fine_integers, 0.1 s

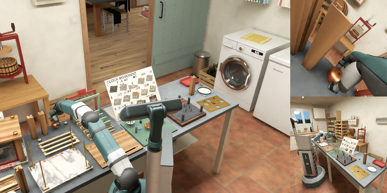R 597 -529 43, 0 0 -100, 70 -72 1, 51, tips 15 12 124, 22 78 125, 4 78 125. Base. Camera -42 900 1186, 3 -85 -53, -100 -5 3
59746,-52876,4260,29065,11806,52,5109,1504,1200,12425,2168,7791,12543,380,7827,12510,0,0,0

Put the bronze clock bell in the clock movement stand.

58656,-51767,8808,29074,11810,42,3619,1545,2343,12321,2132,7040,12450,391,7376,12416,-1,0,-1
